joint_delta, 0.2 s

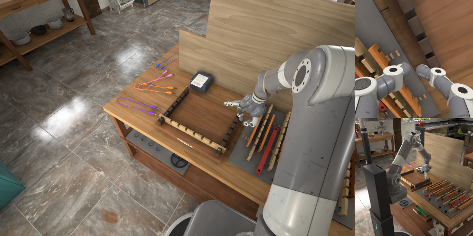R joints -15 38 -4 98 -5 47 -61, 627 143 143, 4 6 -100, 56 83 7, 6, tips 0 -16 176, 30 125 157, 0 14 178, -30 116 165. Torso joints 832. Base. Camera 5 192 872, 52 29 -81, 48 -88 0

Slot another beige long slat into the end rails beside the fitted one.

R558521523460477529374501t500500500i500500500m500500500r500505495 B500500500
